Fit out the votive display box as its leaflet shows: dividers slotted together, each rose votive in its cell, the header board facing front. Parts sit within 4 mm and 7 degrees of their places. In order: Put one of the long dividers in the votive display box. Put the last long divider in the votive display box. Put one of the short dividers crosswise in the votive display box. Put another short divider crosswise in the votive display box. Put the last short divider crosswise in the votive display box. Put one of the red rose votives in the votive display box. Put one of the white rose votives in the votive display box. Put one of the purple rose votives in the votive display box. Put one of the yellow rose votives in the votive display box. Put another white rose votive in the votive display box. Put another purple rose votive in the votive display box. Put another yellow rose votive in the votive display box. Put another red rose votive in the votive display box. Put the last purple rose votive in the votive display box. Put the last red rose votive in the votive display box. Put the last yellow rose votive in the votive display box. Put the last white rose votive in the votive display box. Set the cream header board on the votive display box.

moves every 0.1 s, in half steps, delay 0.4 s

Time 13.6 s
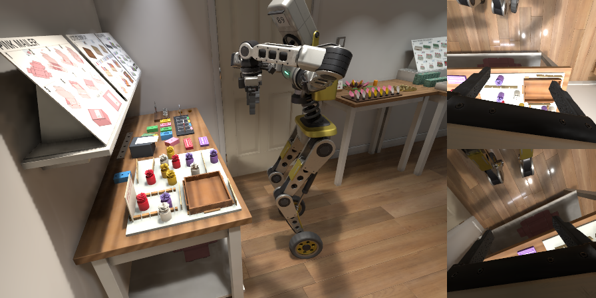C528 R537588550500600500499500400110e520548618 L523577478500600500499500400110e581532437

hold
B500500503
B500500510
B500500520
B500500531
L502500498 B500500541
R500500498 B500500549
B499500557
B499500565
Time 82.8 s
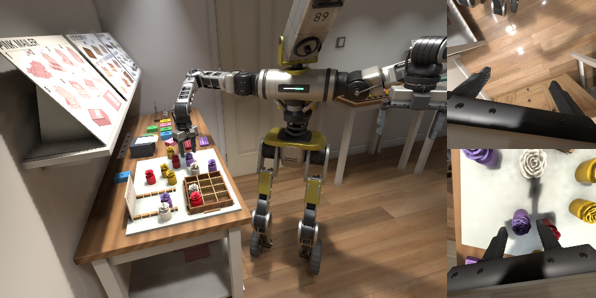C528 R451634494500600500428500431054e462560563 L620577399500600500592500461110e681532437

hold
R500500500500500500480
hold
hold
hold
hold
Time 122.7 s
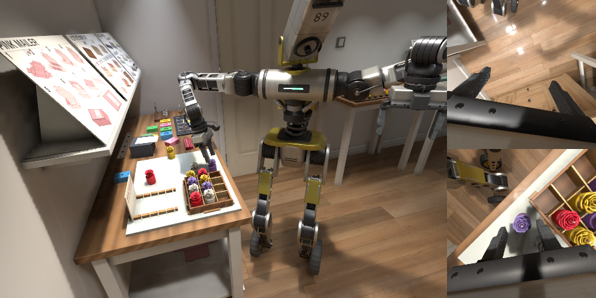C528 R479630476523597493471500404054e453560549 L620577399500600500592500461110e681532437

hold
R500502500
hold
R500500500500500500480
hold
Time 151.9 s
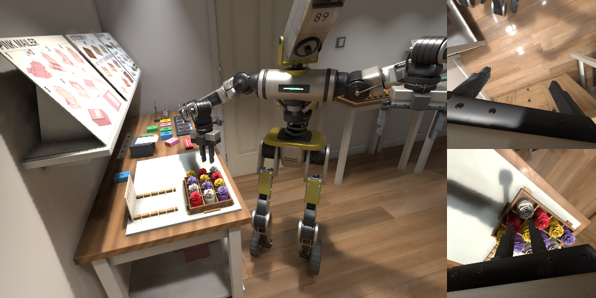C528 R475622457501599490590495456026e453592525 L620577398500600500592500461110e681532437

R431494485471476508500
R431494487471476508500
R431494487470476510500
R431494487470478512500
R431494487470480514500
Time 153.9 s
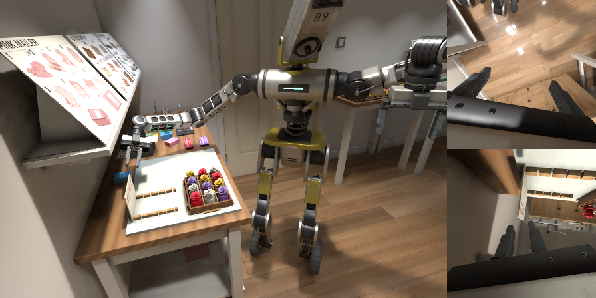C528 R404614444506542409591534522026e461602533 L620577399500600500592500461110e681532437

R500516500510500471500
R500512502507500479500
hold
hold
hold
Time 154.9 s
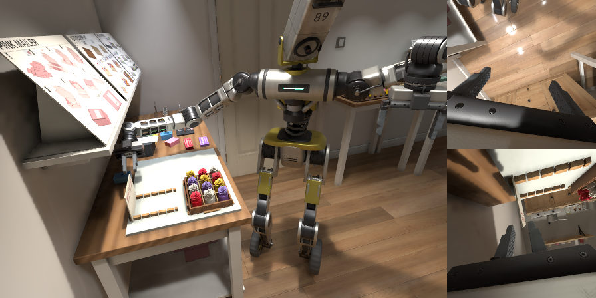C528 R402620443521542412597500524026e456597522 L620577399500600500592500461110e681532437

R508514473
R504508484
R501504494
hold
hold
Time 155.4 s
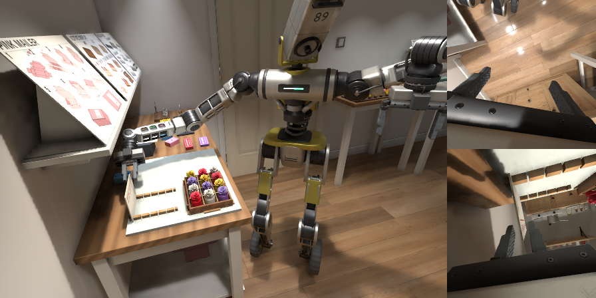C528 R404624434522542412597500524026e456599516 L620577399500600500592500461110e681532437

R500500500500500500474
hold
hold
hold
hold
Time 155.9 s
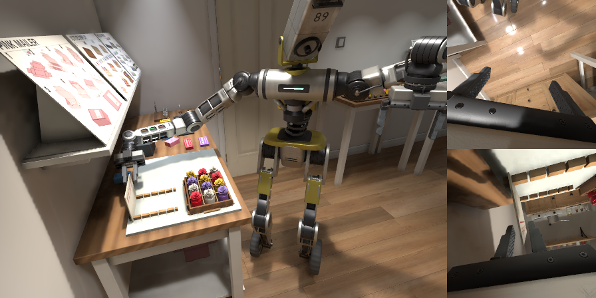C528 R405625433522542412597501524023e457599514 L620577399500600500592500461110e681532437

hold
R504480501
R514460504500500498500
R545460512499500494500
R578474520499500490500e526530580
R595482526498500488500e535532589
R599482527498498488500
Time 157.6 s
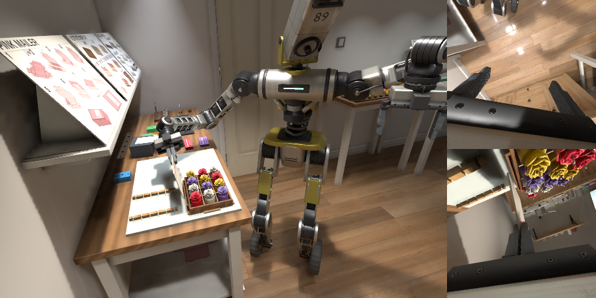C528 R447614444528536411596484524002e475611547 L620577399500600500592500461110e681532437

R500510500
R502518500
R502518500498500498500
R500510500
R496506499
R494506497
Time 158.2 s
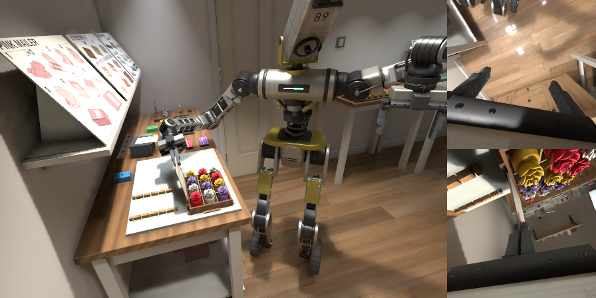C528 R449616444529536411596483524002e477612548 L620577399500600500592500461110e681532437

R494506497
R494506499
R496504501499500504500
R499504504499500508500
R505506505498502514500
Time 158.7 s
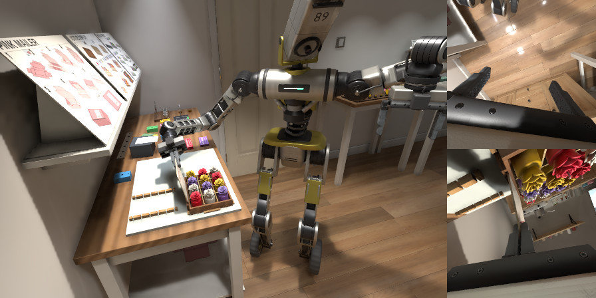C528 R448618444529535411595482524002e478613547 L620577399500600500592500461110e681532437

R513506506497502520500
R516508504499500520500
R514508500502500516500
R510506499503500510500
hold
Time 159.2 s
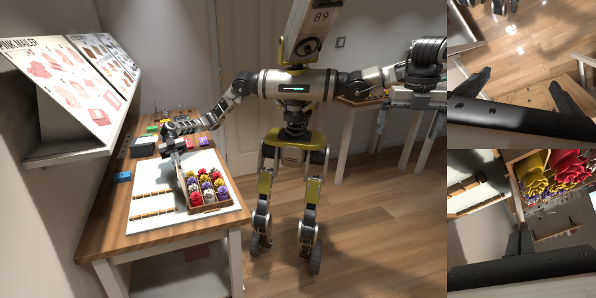C528 R449619444528536411596486524002e479614548 L620577399500600500592500461110e681532437

hold
hold
R502512498502500500500
R504520497504500502500
R504518497504500502500
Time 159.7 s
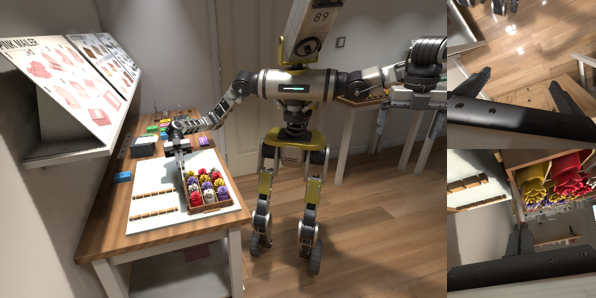C528 R452621445522540411597498524002e481614550 L620577399500600500592500461110e681532437

R502512498
R502506500500500500500
hold
hold
R500506500500500498518
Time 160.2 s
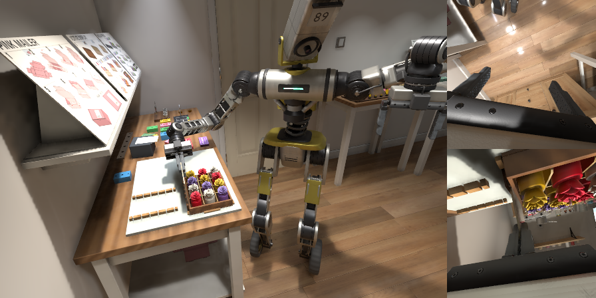C528 R452624444522542412597500524002e482614550 L620577399500600500592500461110e681532437

hold
R500502498500500500500
hold
R500496502
R495490520
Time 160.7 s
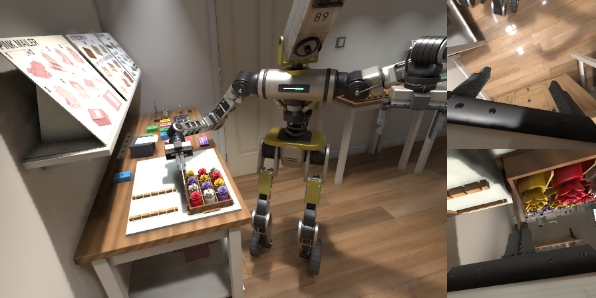C528 R452624444521542412597500524017e482614550 L620577399500600500592500461110e681532437

R491482537
R493472552506500501500
R499464558514500504520
R509462554522500505500e487454543
R517464542527500508500
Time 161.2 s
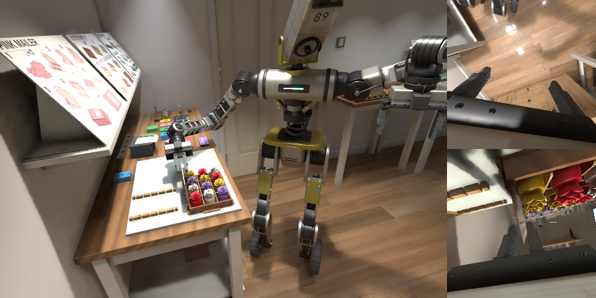C528 R452624445522542412597500524020e482614551 L620577399500600500592500461110e681532437

R522466535531500508500
R522466535531500508500
R522466535529500508500
R520466533528498506500
R517474526524498505500
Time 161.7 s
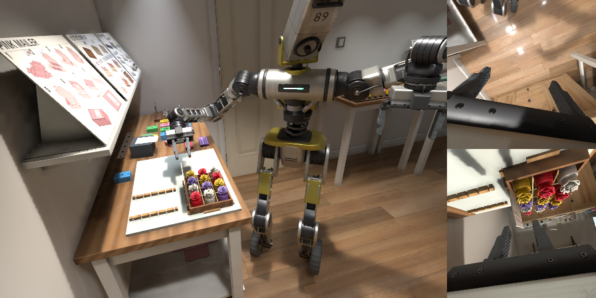C528 R453615459519555419597500523040e481605561 L620577399500600500592500461110e681532437

R512482520516500504500
R505490511508500501500
hold
R500500498500500500500
hold
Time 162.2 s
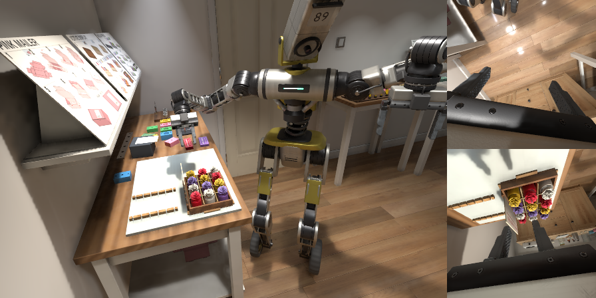C528 R458606468515575436597500524040e474595564 L620577399500600500592500461110e681532437

R500500500
hold
hold
hold
hold
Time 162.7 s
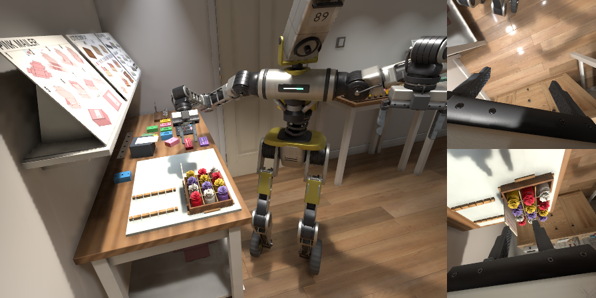C528 R459605469515578439597500523040e473594564 L620577399500600500592500461110e681532437

hold
hold
hold
hold
hold
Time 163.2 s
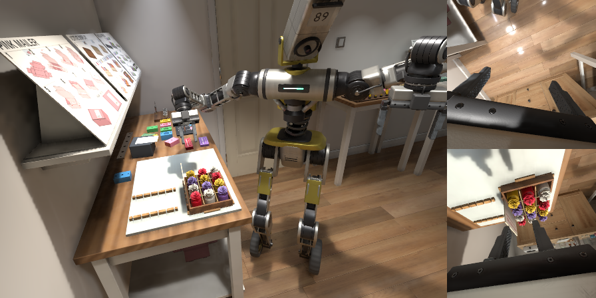C528 R459605469515578439597500523040e473594564 L620577399500600500592500461110e681532437

hold
hold
hold
hold
hold
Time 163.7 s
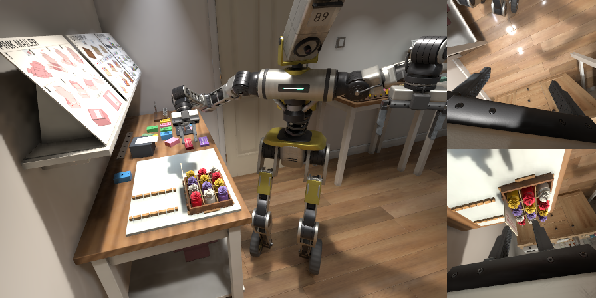C528 R459605469515577439597500523040e473594564 L620577399500600500592500461110e681532437

done
